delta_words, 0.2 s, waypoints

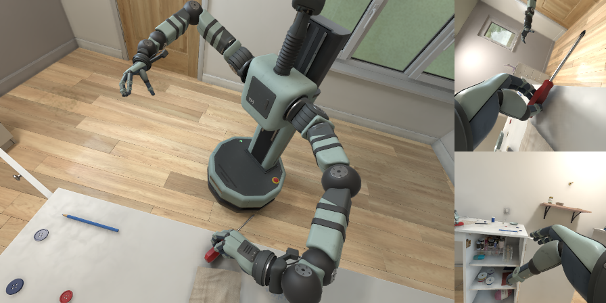R -226 481 605, 37 60 -71, -60 -43 -67, 81, tips 13 -10 103, 18 89 104, 3 90 105, -11 90 102. L 76 543 128, -44 89 9, 64 38 -66, 17, tips 12 -24 104, 20 -54 105, 6 -54 105, -8 -34 50. Camera 1333, 13 78 62, 99 -17 0

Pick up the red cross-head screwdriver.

R right 0 tipaway 0 L right 1 up 21 away 2 tipaway 0 close 15t503477492i498513496m499512495r500500499
